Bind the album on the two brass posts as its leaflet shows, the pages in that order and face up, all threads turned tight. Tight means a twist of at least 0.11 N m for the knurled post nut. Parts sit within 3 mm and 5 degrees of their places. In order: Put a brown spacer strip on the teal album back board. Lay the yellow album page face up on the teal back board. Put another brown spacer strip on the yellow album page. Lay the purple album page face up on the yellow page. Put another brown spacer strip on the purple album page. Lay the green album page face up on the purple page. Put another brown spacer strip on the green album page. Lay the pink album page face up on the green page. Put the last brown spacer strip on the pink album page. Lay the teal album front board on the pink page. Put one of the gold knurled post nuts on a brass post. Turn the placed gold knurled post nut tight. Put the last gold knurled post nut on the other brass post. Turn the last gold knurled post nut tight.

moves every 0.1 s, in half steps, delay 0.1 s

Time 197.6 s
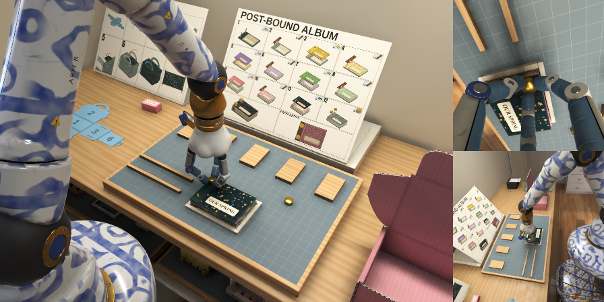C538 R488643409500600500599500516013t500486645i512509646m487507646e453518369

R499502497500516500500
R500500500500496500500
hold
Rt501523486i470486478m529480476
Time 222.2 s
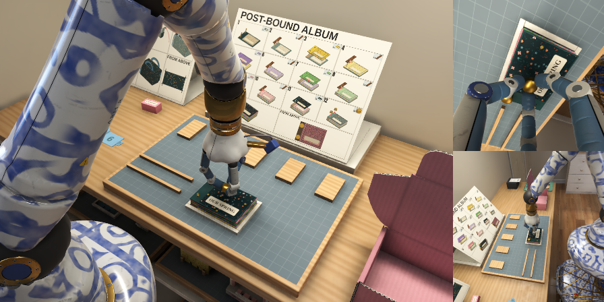C538 R495638398501600500440501420015t500486647i515509647m487507646e478516343

R437502497501462503500
R457500499501476503500e498498495
R473500499499488502500e506502494
R488502500500496500500e506502497
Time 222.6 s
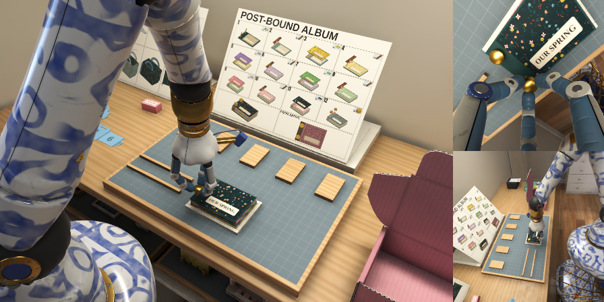C538 R481638397500600500465501406015t500486647i515509647m487507646e475514343

R496500500
hold
R500500500499500502500
hold
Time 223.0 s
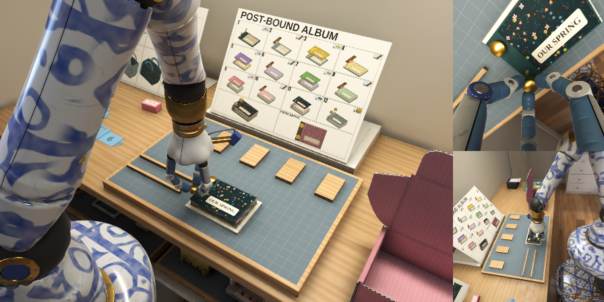C538 R480638397500600501467501406015t500486647i515509647m487507646e475515343

hold
hold
R503502502
R507504504
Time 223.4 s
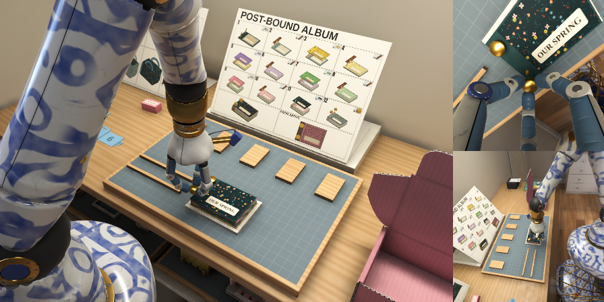C538 R480638397500600500467500406015t500486647i515509647m487507646e476515343

R507506504
R506506506
R504508505501500498500
R503508502
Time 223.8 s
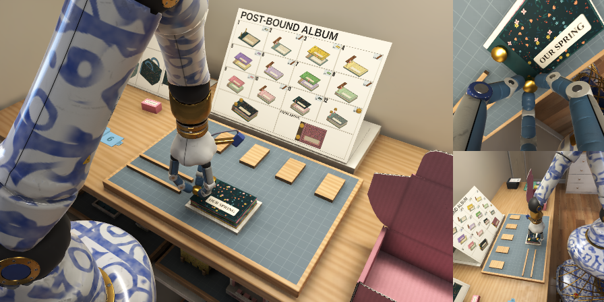C538 R481640398500600500467500406015t500486647i515509647m487507646e477516344

R502510501
R500510500
R500510500
R500508500i491493495m507497497
